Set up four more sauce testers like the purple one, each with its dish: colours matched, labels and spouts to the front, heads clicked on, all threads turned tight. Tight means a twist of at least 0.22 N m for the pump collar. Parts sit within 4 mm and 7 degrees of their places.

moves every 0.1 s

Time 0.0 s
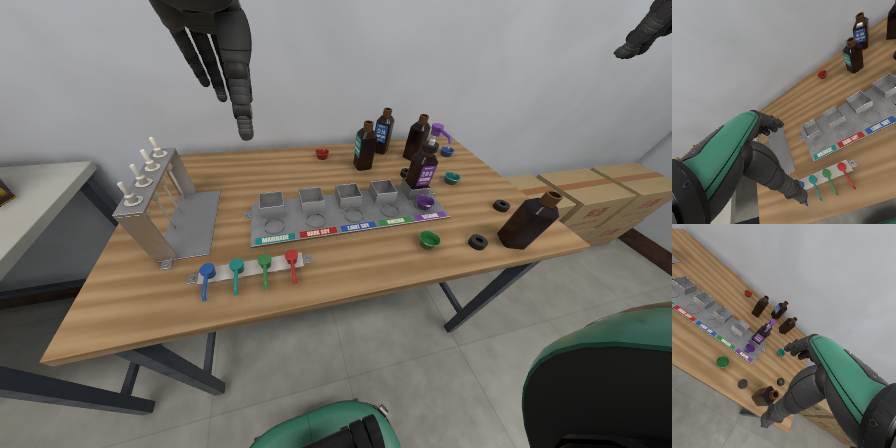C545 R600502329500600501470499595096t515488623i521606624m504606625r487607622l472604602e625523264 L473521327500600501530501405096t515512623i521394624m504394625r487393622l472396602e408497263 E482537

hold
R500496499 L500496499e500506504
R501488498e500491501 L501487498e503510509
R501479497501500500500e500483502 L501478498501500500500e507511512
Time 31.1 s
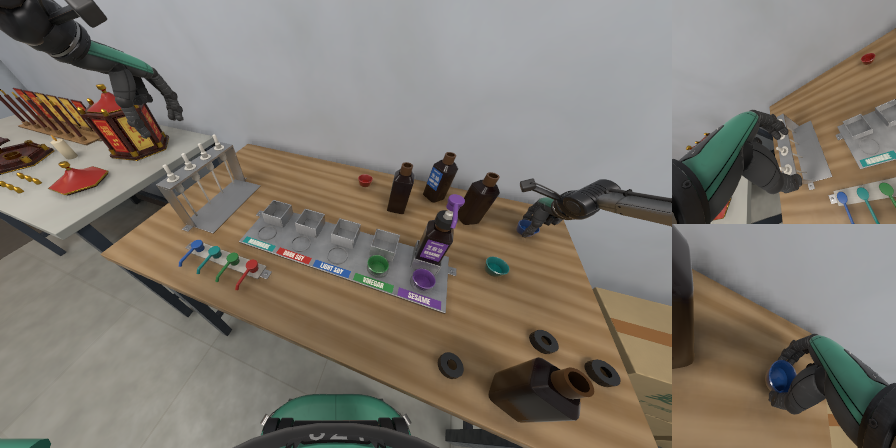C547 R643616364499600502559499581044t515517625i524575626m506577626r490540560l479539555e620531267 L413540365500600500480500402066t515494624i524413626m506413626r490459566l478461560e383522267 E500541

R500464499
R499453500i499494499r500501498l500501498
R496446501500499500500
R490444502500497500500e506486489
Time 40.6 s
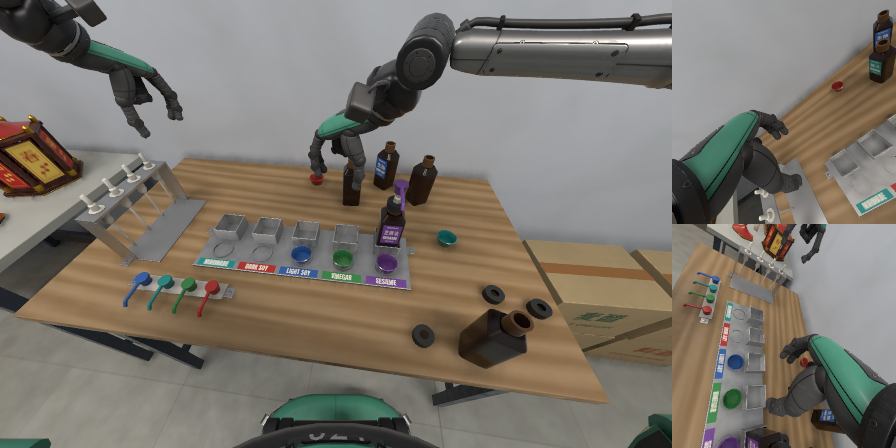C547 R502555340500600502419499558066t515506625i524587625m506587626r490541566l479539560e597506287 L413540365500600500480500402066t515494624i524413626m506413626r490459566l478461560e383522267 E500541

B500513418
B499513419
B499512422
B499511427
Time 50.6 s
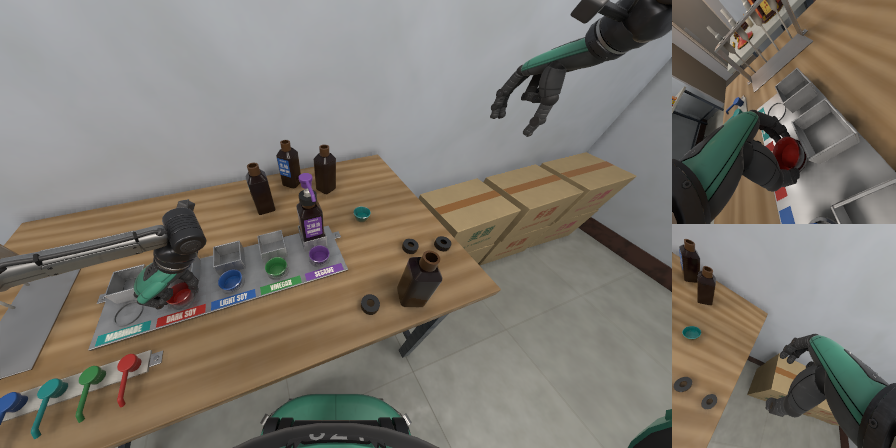C547 R589540365499600500479499598066t515506625i524587625m506587626r490541566l479539560e620512264 L410615311501600501594499534045t515485624i524425625m506424625r490458556l478458551e381542260 E500541

hold
hold
R494505501500499500500t500496500i500504500m500504500 L500500500t500494499i499503499m500503499
R487512502500498500500 Lt499500500i500501500m500499500r500501500
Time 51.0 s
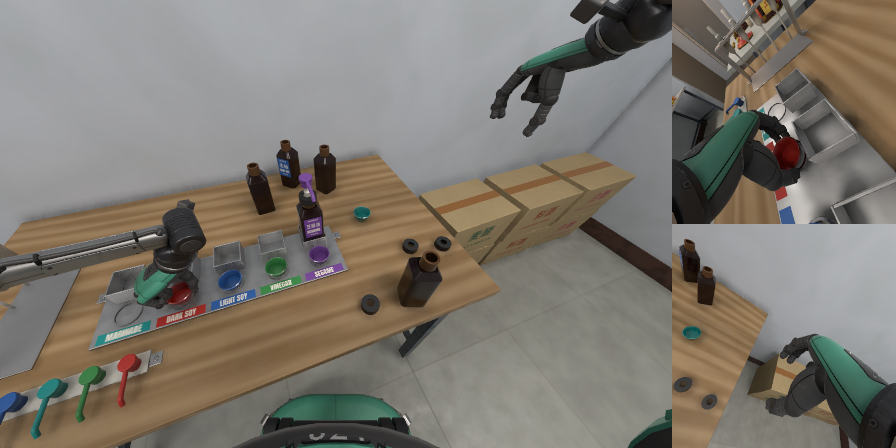C547 R588541366499600500479499598068t515506625i524588626m506588626r490541566l479539560e620512264 L410615311501600501594499534045t516485625i524425625m506424625r490457556l478458551e380542260 E500541

R477522504500496500500 Lt499501500i500499500
R469529506500495500500 Lt500501500i500498500m500498500
R464534507500494500500e493503513 Lt500502500i500498500m500498500
R462536507500494500500e491503516 Lt500503500i500497500m500497500
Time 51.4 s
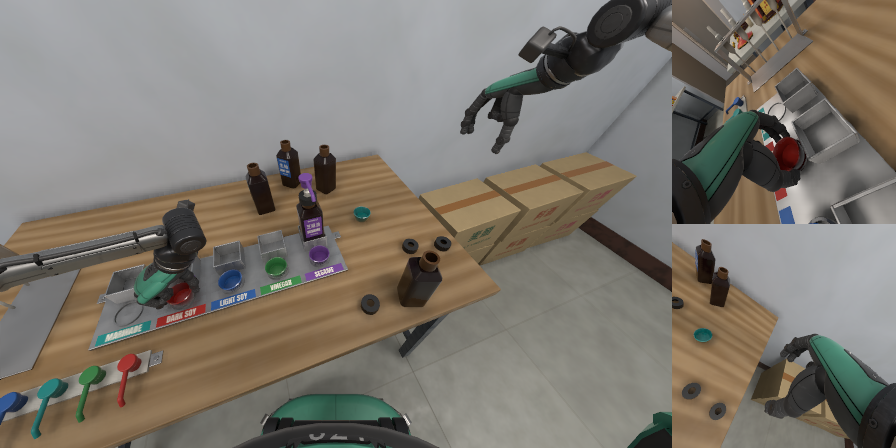C547 R577552368499600500472500596073t515503625i524591626m506591626r490541566l479539560e618513268 L410615311501600501594499534049t515487625i524423625m506422625r490458556l478458551e381542260 E500541

R462537507501494500500e490504517 Lt500507500i500491500m500492500r500501503l500501503
R461537507501493500500e488505519 Li500491500m500491500r500501504
R462536507501493501500e486504520 Li500493500r500503505l501502506
R462537508500494501500e484508521 Lr500501506l500501504
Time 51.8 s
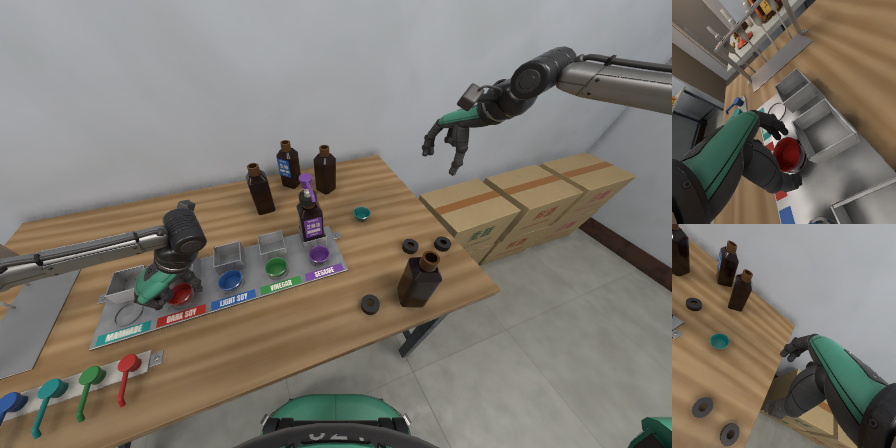C547 R561567371499600500463499593073t515503625i524591626m506591626r490541566l479539560e613515275 L410615311501600501594499534065t515494625i524414625m506413625r490460560l478460554e381542260 E500541

R462537508500494500500e483509521 Ll500500503
R461537507500494500500e480510523 L500498500r500499503l500500502
R461536507501494500500e479511522 L500490500r500500502
R462537507501494500500e477513522 L499481501500501500500
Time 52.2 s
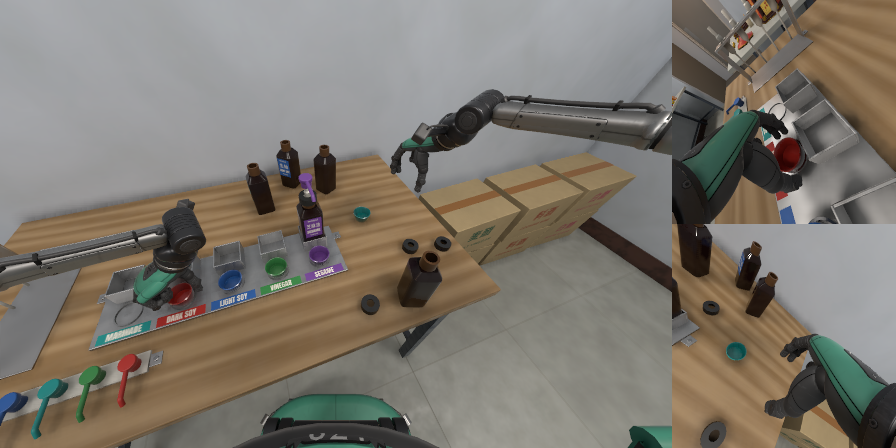C547 R547580374499600500456500590073t515503625i524591626m506591626r490541566l479539560e605519285 L411615311501600501594499534066t515494625i524413625m506412625r490460565l478460558e380541260 E500541

R462535508501493500500e475513521 L498467507500504500500l501500501
R462536507500493501500 L497458514500509500500
R463535507500494501500 L495454525500516500500
R466532507501495500500 L493456533499523500500l500501501
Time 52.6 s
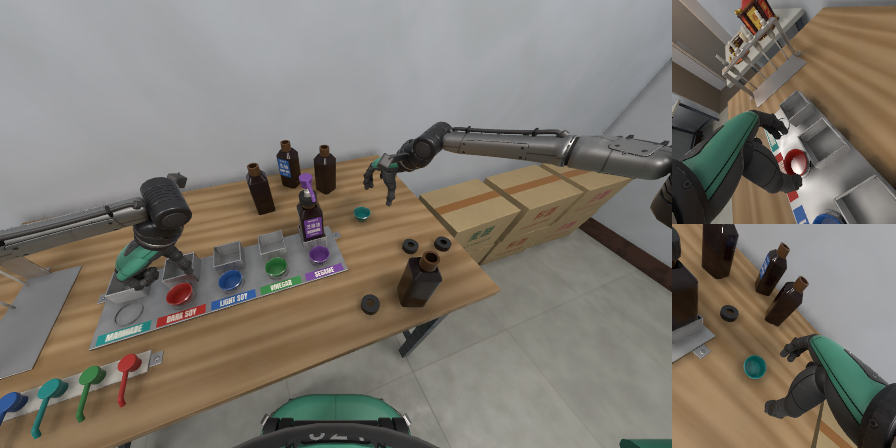C547 R530597377499600500447500585073t515503625i524591626m506591626r490541566l479539560e594526294 L409598317501600502598499521066t515494625i524413625m506412625r490460566l479460559e379537259 E500541

R474524505501496500500 L492458538499528501500
R483516503501497500500 L493460539500531501500
R492508502 L494461538501533500500e498487497
R496503500 L494462537501534500500e497486495
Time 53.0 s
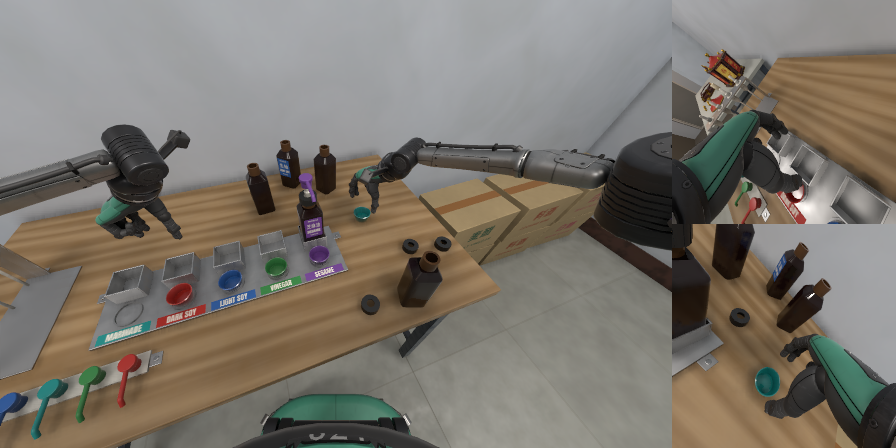C547 R522605379499600501443499582073t515503625i524591626m506591626r490541566l479539560e587531297 L406582332501600500598499479066t515494625i524413625m506412625r490460566l479461560e379532259 E500541

R500500500500500500500 L495464534500535501500
L497466531500536501500
L498467527501536500500
L500468523501536500500
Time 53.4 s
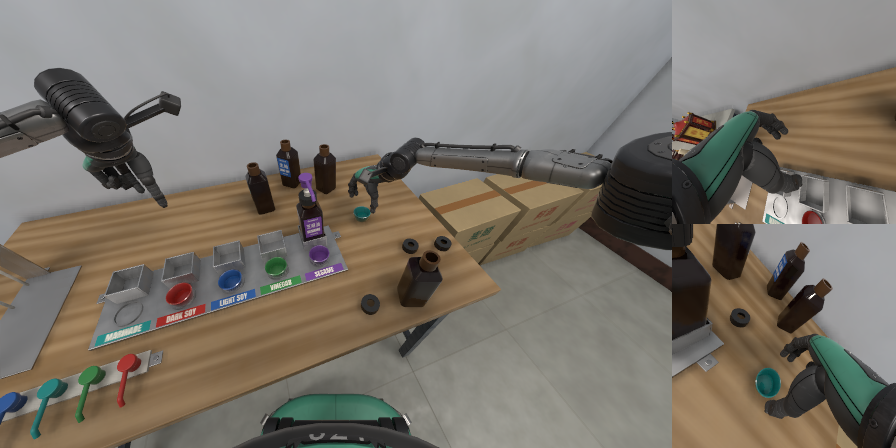C547 R521605379499600500443499582073t515503625i524591626m506591626r490541566l479539560e587531297 L405567345500600500576500435067t515494625i524413625m506412625r490460566l479461560e378528257 E500541

L501468519501536500500
L503469515500536500500
L504469511500535500500
L505469507500535500500
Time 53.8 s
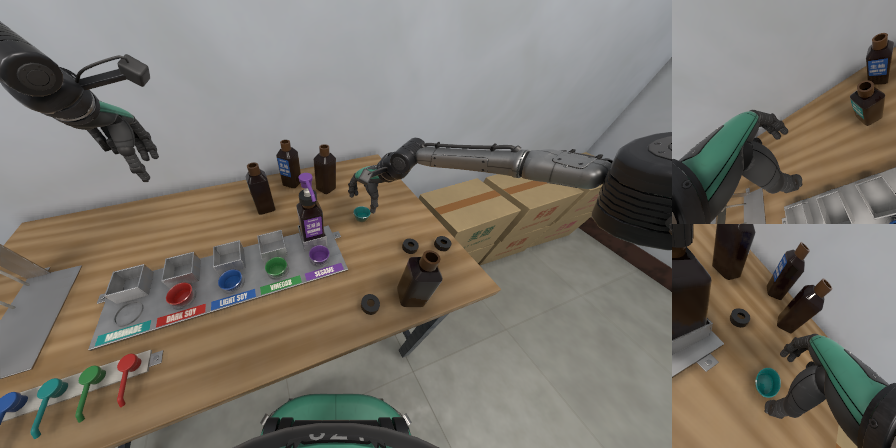C547 R522605379499600501443499582073t515503625i524591626m506591626r490541566l479539560e587531297 L406554352499600500535500406067t515494625i524413625m506412625r490460566l479461560e377526254 E500541

L506468503500535499500
L507469500500534499500
L507474498501529500500e500492501
L506482497501521500500e501494501
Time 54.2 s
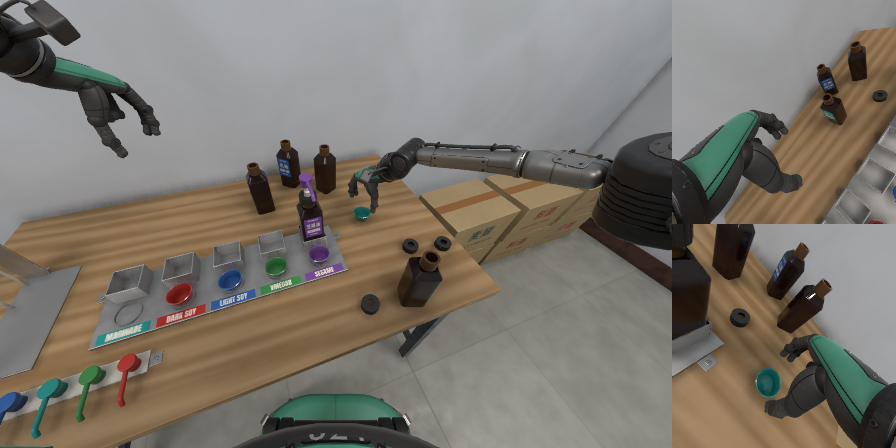C547 R522605379499600500443499582073t515503625i524591626m506591626r490541566l479539560e587531297 L408542352499600501489501401067t515494625i524413625m506412625r490460566l479461560e377524254 E500541

L504490498500512500500
L502497499
hold
hold
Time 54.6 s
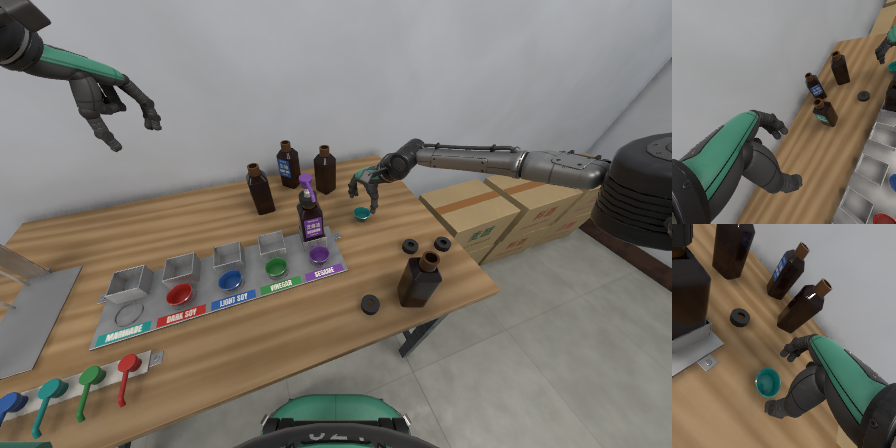C547 R522605379499600500443499582073t515503625i524591626m506591626r490541566l479539560e587531297 L409540352499600501479501402067t515494625i524413625m506412625r490460566l479461560e377524255 E500541

R500506499
R500513498
R500521498
R500524500e494509502
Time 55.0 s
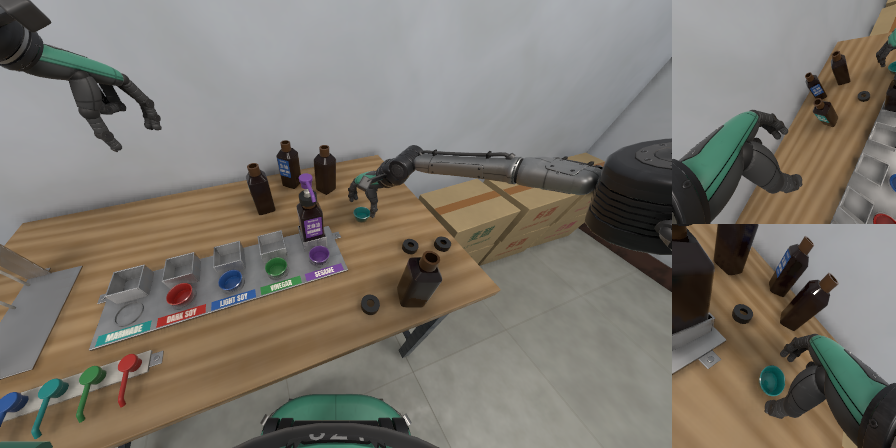C547 R522610379499600500443499582073t515503625i524591626m506591626r490541566l479539560e586533297 L409540352499600501479501402067t515494625i524413625m506412625r490460566l479461560e377524255 E500541

R500523500
R500516500
R500508500
R500503500
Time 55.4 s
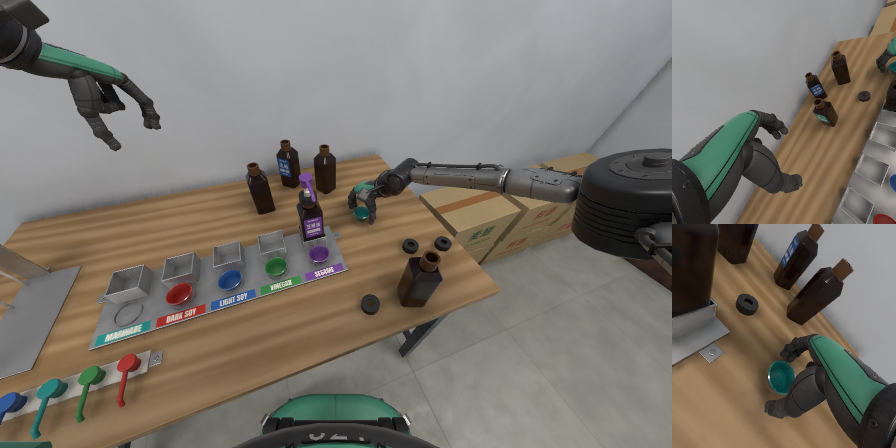C547 R522617379499600500443499582073t515503625i524591626m506591626r490541566l479539560e584536298 L409539352499600501479501402067t515494625i524413625m506412625r490460566l479461560e377524255 E500541

hold
R500500500
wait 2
Rt500502500i500498500m500497500
Rt500508500i500492500m500492500
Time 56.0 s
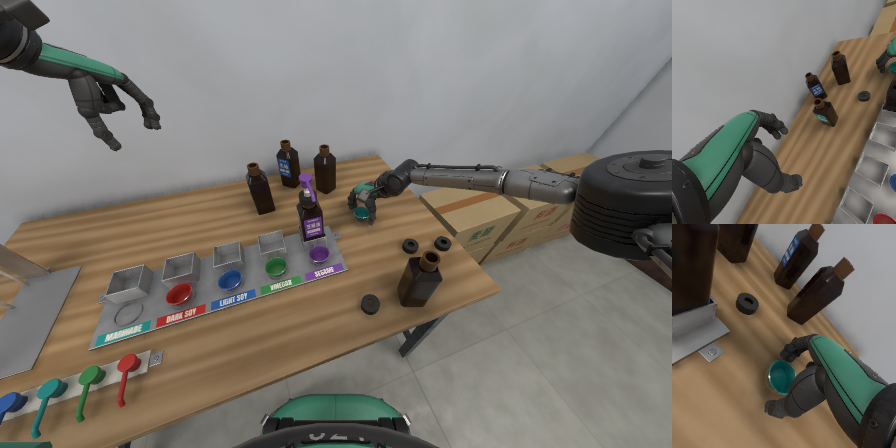C547 R522617379499600500443499582072t515503625i524590625m506590626r490541566l479539560e584536298 L409539352499600501479501402067t515494625i524413625m506412625r490460566l479461560e377524255 E500541

Rt500511500i500488500m500488500
Rt500511500i500488500m500488500
Rt500510500i500488500m500488500
Rt500509500i500495500m500494500
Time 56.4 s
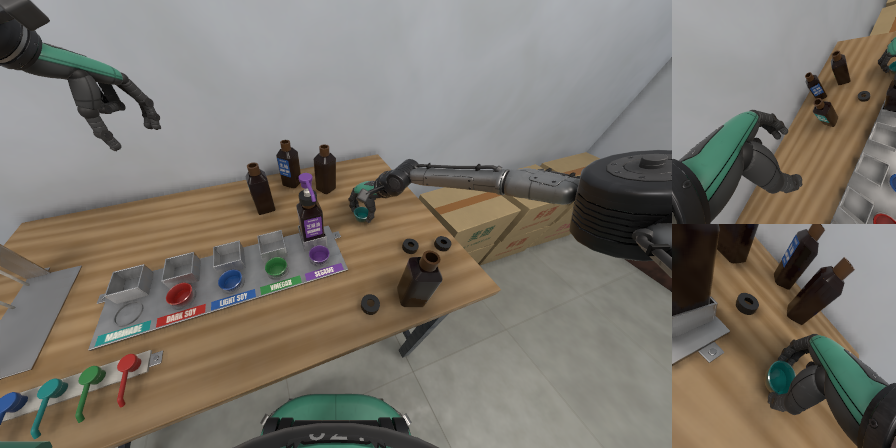C547 R522617379499600500443499582048t515514625i524577626m506578626r490541566l479539560e584536298 L409539352499600501479501402067t515494625i524413625m506412625r490460566l479461560e377524255 E500541

Rt500499500i499499500m500498499
Rt500504499i499499499m500497498r500500499l500500499
Rt500508498i499496499m500495498r500500497l500500497
Rt500512498i500495499m500495498l501500497
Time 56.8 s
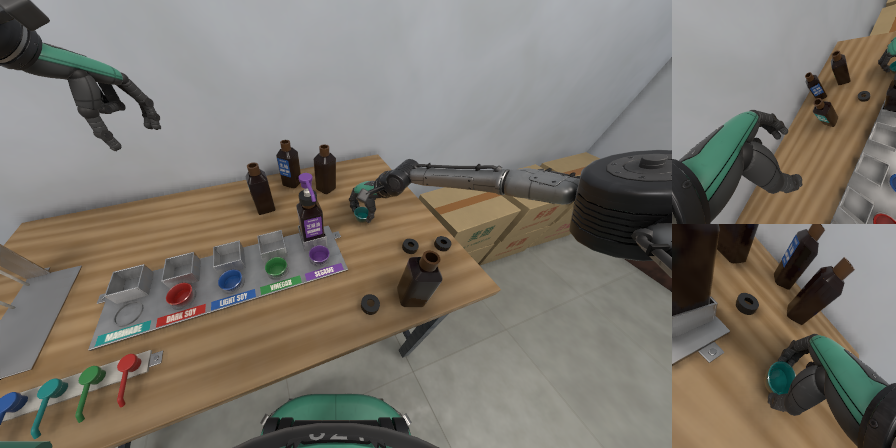C547 R522617379499600500443499582046t515514624i524575625m506575625r490541565l479539558e584536298 L409539352499600501479501402067t515494625i524413625m506412625r490460566l479461560e377524255 E500541

Rm500495499r500500497
Rt500512499i500494500m500493499r500500497l501501497
R500498499
R500490499i499494499r500500497l500500498
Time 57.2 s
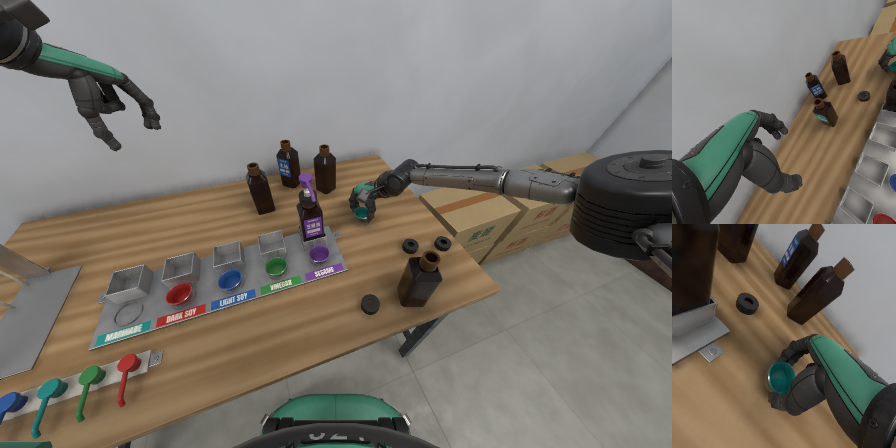C547 R522617379499600500443499582045t515515624i524574626m507575626r490540561l479540555e584536298 L409539352499600501479501402067t515494625i524413625m506412625r490460566l479461560e377524255 E500541

R500479500t501512499r500500497l500500498
R500465501
R500454500e509476497
R500445500r499501498l500501499e509472496
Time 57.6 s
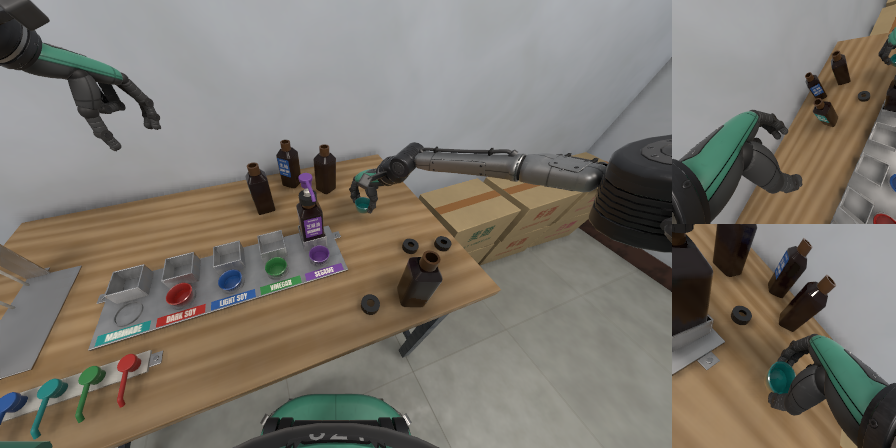C547 R521605379499600501443499582045t515515625i524574625m507575626r491540558l479540553e587530297 L409539352499600501479501402067t515494625i524413625m506412625r490460566l479461560e377524255 E500541

R501442500e508474496
R500444500e506477496
R500449500r500501499l500501499e504479496
R500458500
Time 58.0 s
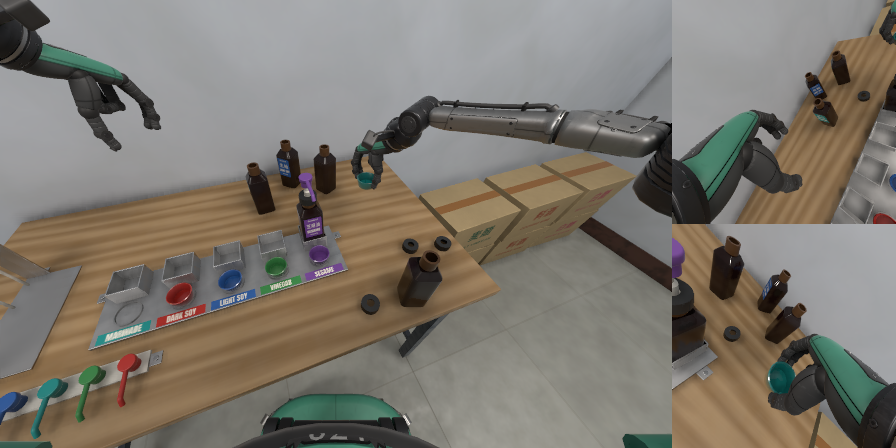C547 R522582379499600501444499583045t515515625i524574625m507575626r490541557l478541552e590520295 L409540352499600501479501402067t515494625i524413625m506412625r490460566l479461560e377524255 E500541

R500471500
R500485500r500502499
hold
hold
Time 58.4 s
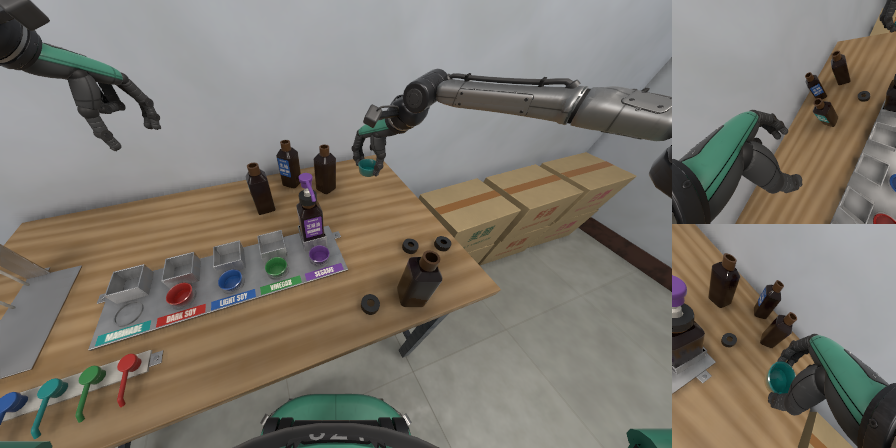C547 R522574379499600501443499582045t515515625i524574625m507575626r490543556l478542551e590517295 L409539352499600501479501402067t515494625i524413625m506412625r490460566l479461560e377524255 E500541

hold
hold
hold
B500505503
B499512509
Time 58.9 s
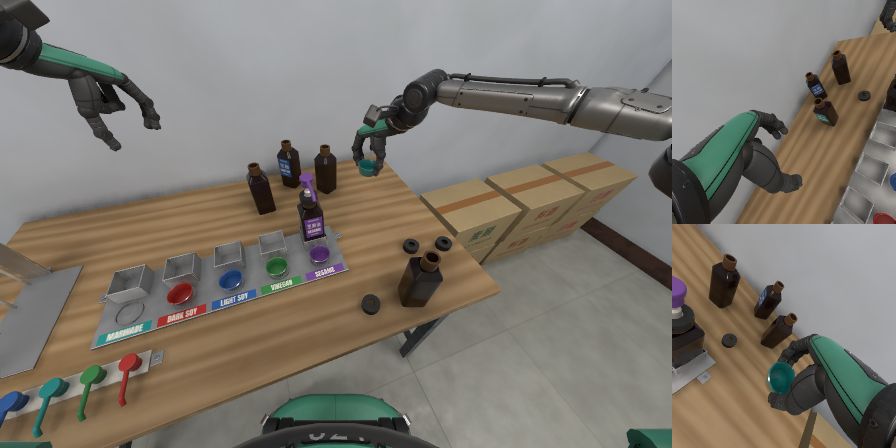C547 R521574379499600500443499582045t515515625i524574625m507575626r490543556l478542551e590517294 L409539352499600501479501402067t515494625i524413625m506412625r490460566l479461560e377524255 E500541

B498522515
R495499499 B498531521
B497540527
B496546532
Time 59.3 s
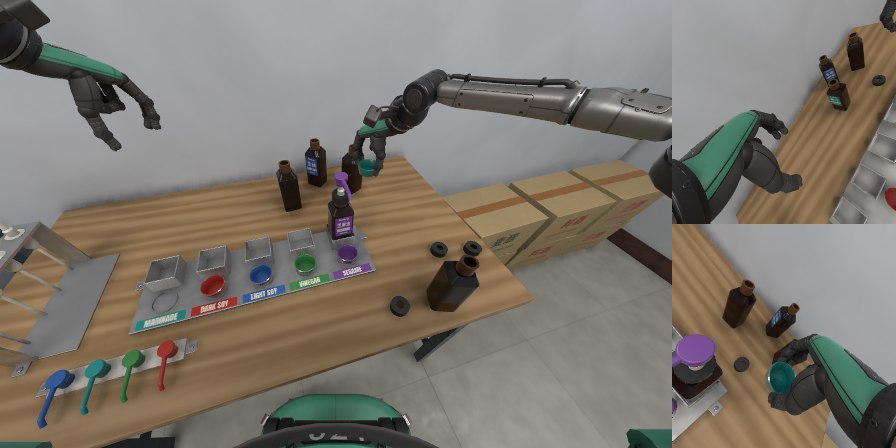C547 R521575379499600500443499582045t515515625i524574625m507575626r490543556l478542551e593517294 L409539352499600501479501402067t515494625i524413625m506412625r490460566l479461560e379524256 E500541

B495551536
B495554538
B495557540
B495558540
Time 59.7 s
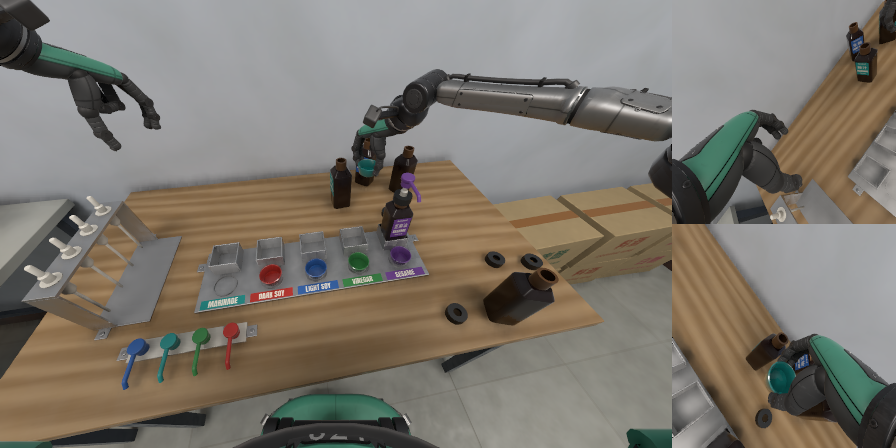C547 R521574379499600500443499582045t515515625i524574625m507575626r490543556l478542551e594517293 L409539352499600501479501402067t515494625i524413625m506412625r490460566l479461560e380524257 E500541

B495557540
B495554538
B495550535
B496544531
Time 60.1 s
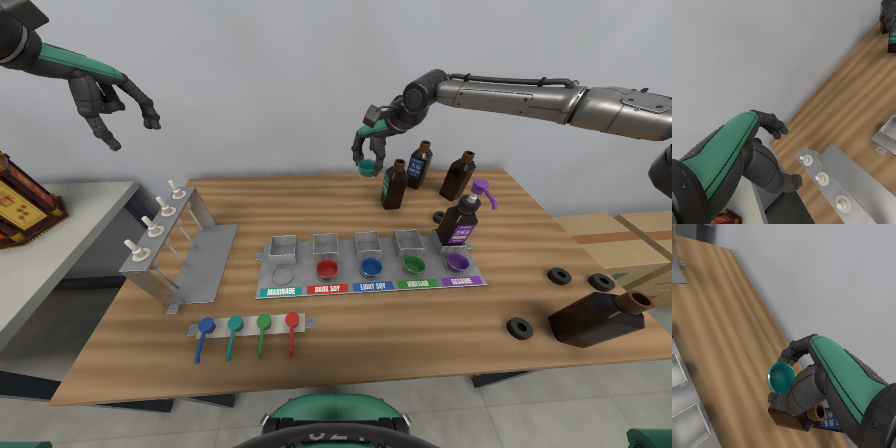C547 R522574379500600500443499582045t515515625i524574625m507575626r490543556l478542551e591517295 L409540352500600501479501402067t515494625i524413625m506412625r490460566l479461560e378524255 E500541

B497537526
B498530521
B498521515
B499511508
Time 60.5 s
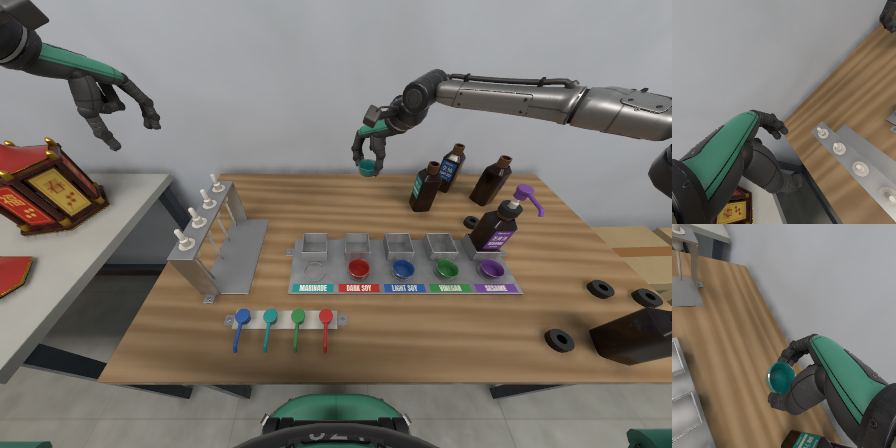C547 R522574379500600500443500582045t515515625i524574625m507575626r490543556l478542551e592517294 L409540352500600501479501402067t515494625i524413625m506412625r490460566l479461560e379524255 E500541

hold
hold
hold
L500500500
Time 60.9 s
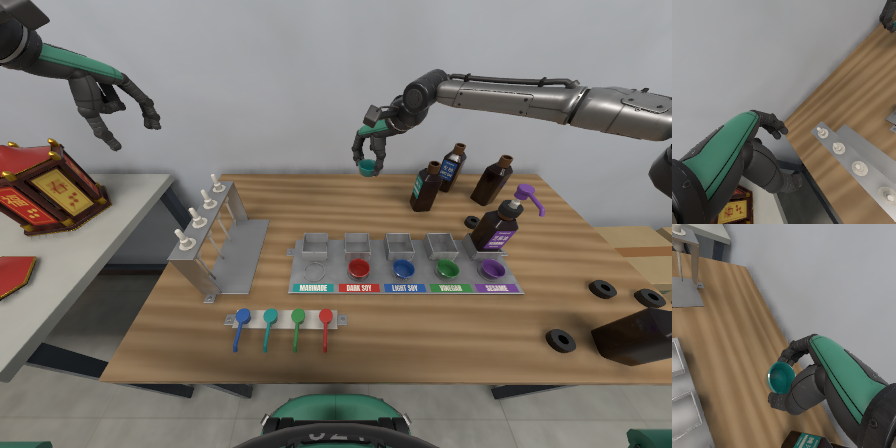C547 R521575379499600500443499582045t515515625i524574625m507575626r490543556l478542551e589517295 L409539352499600501479501402067t515494625i524413625m506412625r490460566l479461560e376524255 E500541

hold
hold
hold
hold
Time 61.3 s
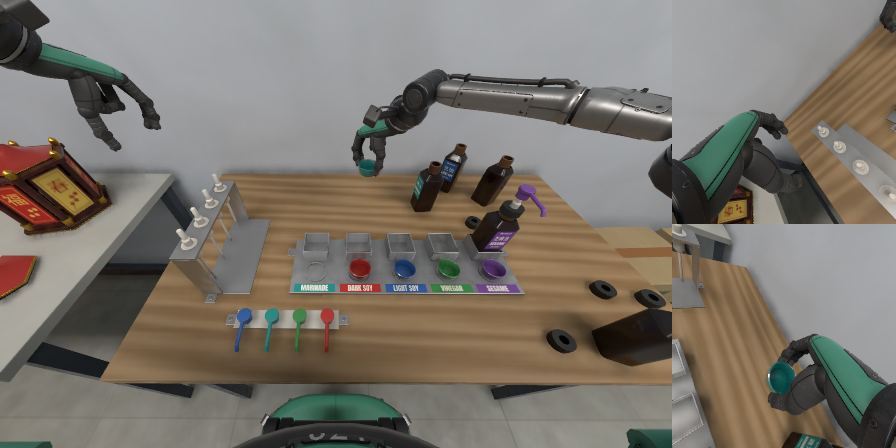C547 R522574379499600500443499582045t515515625i524574625m507575626r490543556l478542551e590517295 L409540352499600501479501402067t515494625i524413625m506412625r490460566l479461560e377524255 E500541

R496502493500495500500
R489504484500489500500
R481508472500481500500
R476510463500475500500
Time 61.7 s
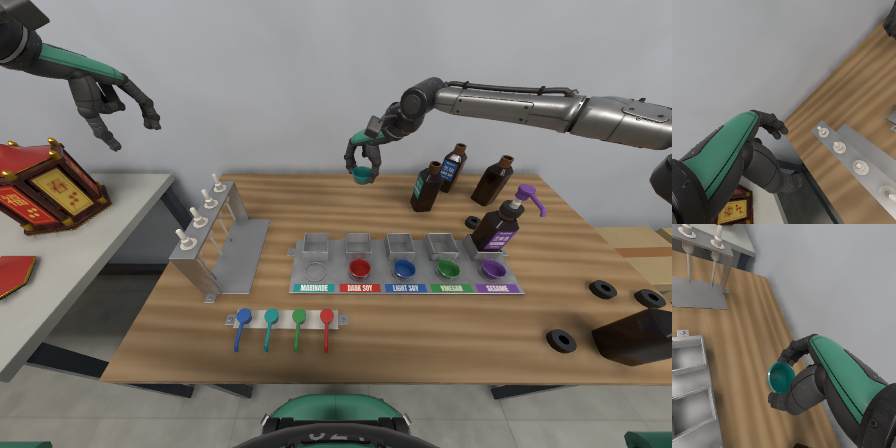C547 R516577371500600501429499570045t515515625i524574625m507575626r490543556l478542551e592519294 L409540352499600501479501402067t515494625i524413625m506412625r490460566l479461560e377524255 E500541

R473513456500471500500
R471513454500469500500e502511500
R470514454500468500500e498512502
R470515454500468500500e493513505
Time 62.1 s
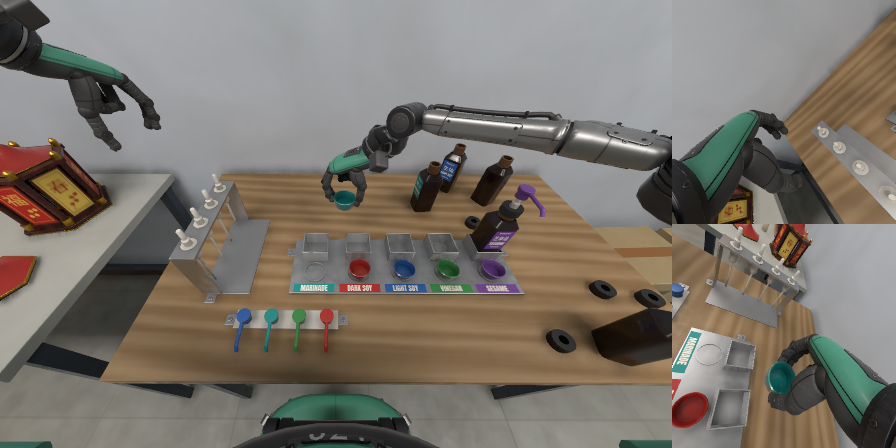C547 R504583353500600501406499533045t515515625i524574625m507575626r490543556l478542551e593524294 L409540352499600501479501402067t515494625i524413625m506412625r490460566l479461560e377524255 E500541

R470517454499469500500e492516505
R471520456499470500500e487517507
R473526458499471500500e485519507
R476530462500473500500e483520507
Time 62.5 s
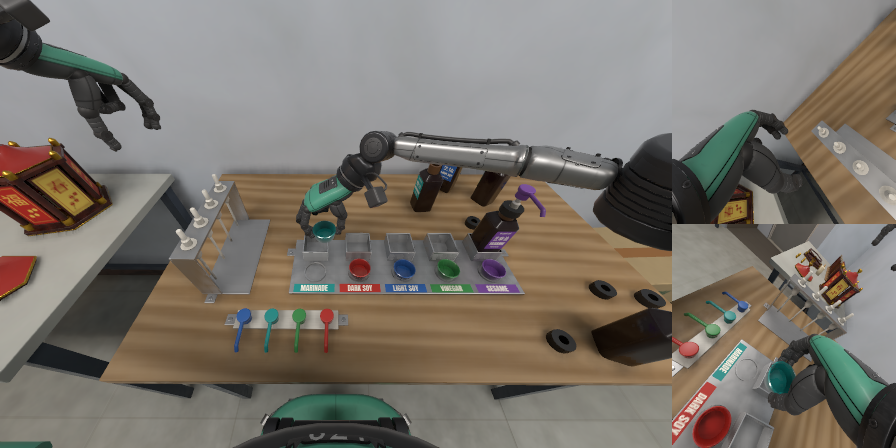C547 R493592335500600501400500492045t515515625i524574625m507575626r490543556l478542551e588530296 L409540352499600501479501402067t515494625i524413625m506412625r490460566l479461560e377524255 E500541

R481537470500479500500t502513498i500496499m499494498e484523505
R487541479500486501500e487523503
R494536489500493501500
R498526496
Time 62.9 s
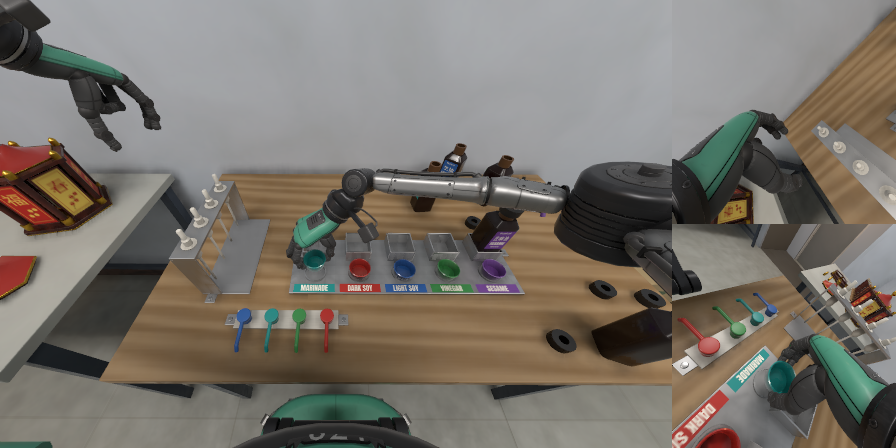C547 R488607327499600501403500474044t517516624i524574625m506575625r490543556l478542551e583539298 L409540352499600501479501402067t515494625i524413625m506412625r490460566l479461560e377524255 E500541

R500513500500500500500
R500505500t500511499i499494500m500493499
hold
R500500500
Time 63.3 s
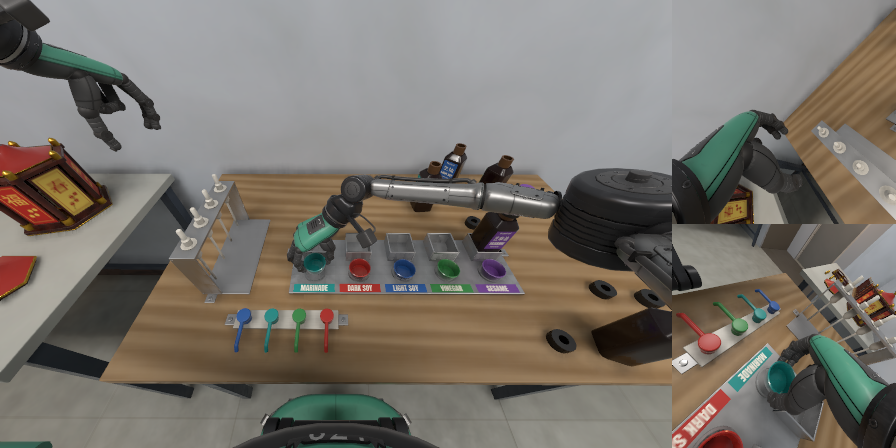C547 R488609328499600501403500474045t516515625i524574626m506575626r490543556l478542551e582541298 L409540352499600501479501402067t515494625i524413625m506412625r490460566l479461560e377524255 E500541

hold
Rt499512498i500495499
R501500500
R500505500
R500511499
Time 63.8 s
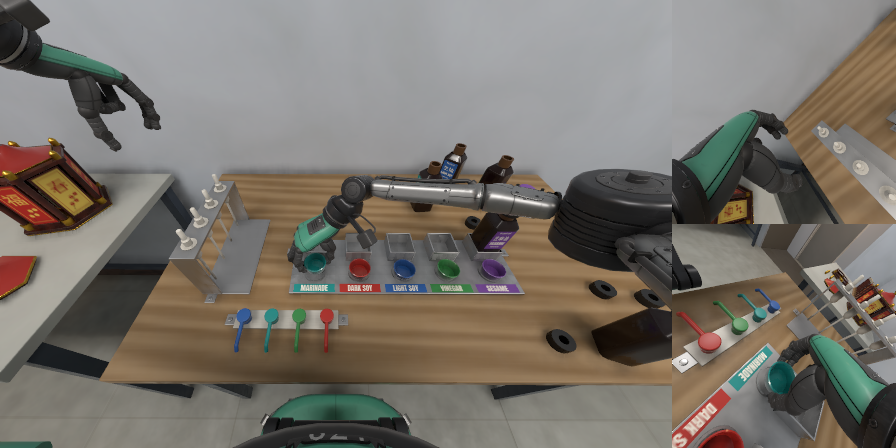C547 R488610328499600501403500474044t515515624i524574626m506575626r490543556l478542551e582542298 L409540352499600501479501402067t515494625i524413625m506412625r490460566l479461560e377524255 E500541

R500515499
R500514499
R500508500
R500503500
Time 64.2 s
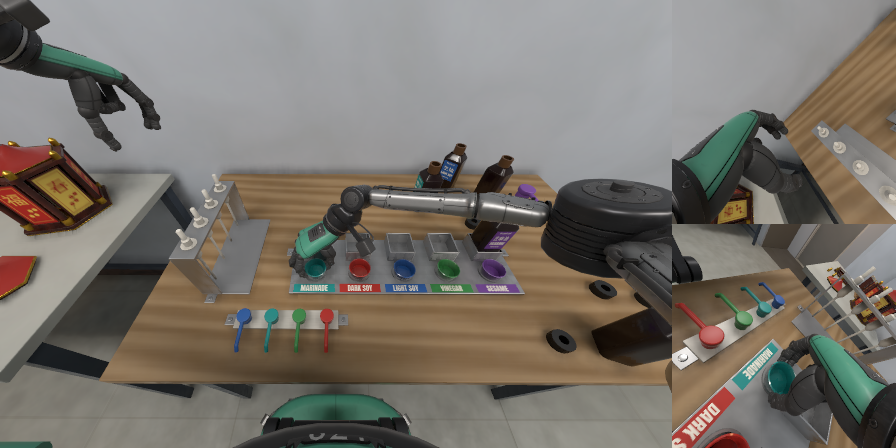C547 R488616328499600501403500474044t515515624i524574626m506575626r490543556l478542551e581545297 L409540352499600501479501402067t515494625i524413625m506412625r490460566l479461560e377524255 E500541

hold
hold
hold
Rt500506499i500498499m500497499
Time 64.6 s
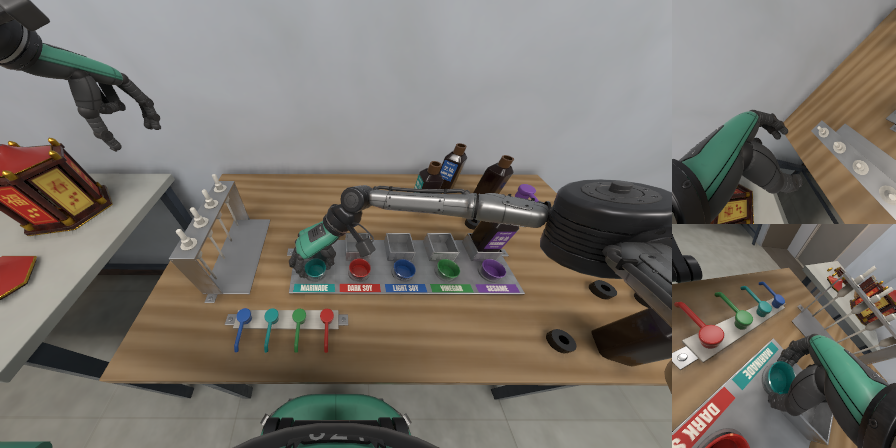C547 R488616328499600501403500474044t515515624i524574626m506575626r490543556l478542551e581545297 L409540352499600501479501402067t515494625i524413625m506412625r490460566l479461560e377524255 E500541

Rt500499500i500499500m500499500
Ri500501500m500501500
Rt500499500i500502500m500502500
Rt500498500i500502500m500502500
Rt500497500i500503500m500503500
Rt500493500i500510500m500509500r500498504l500500502
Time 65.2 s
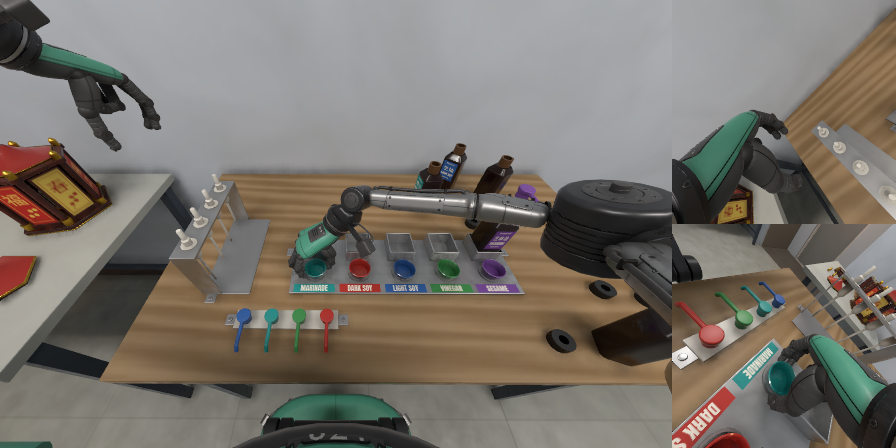C547 R488616328499600501403500474051t515512624i524577625m506578626r490543556l478542551e581545297 L409540352499600501479501402067t515494625i524413625m506412625r490460566l479461560e377524255 E500541

Rt500488500i499514500m500513499l500499503
Rt500491500i499512500m500511499r500498507l501497504
Rt500496500r500500504l501498505
Rr500500504l500500503
